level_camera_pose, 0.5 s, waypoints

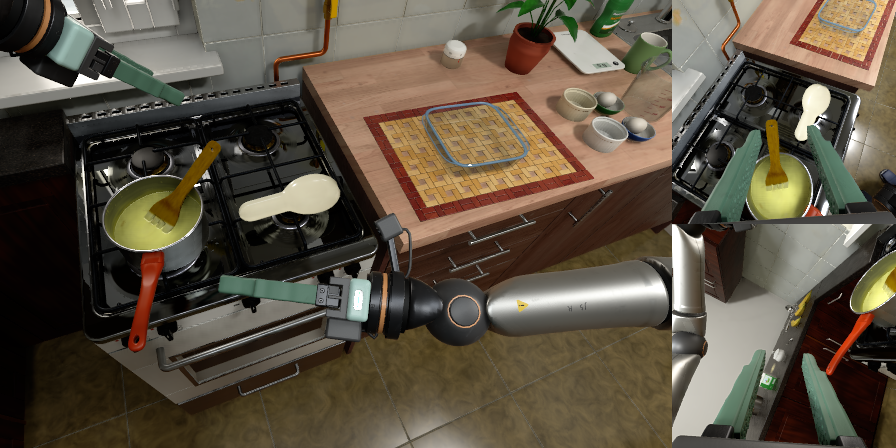R -69 389 181, -99 9 13, 13 91 39, 40. L -194 318 415, 40 77 49, 78 0 -63, 50. Camera 673, 7 82 57, 100 -9 0
R483597295401509513513591539040 L451580354540577549578500437050

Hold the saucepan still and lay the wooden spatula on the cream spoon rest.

R454598292401505509505600500040 L451579367527591533576501435050
